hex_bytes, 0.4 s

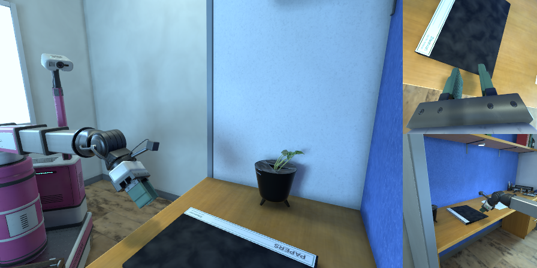R -141 268 484, 61 70 -36, -14 -35 -93, 33. Camera 1128, 0 20 98, 100 1 0

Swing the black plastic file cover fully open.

7EE82C8397EB80680DA53
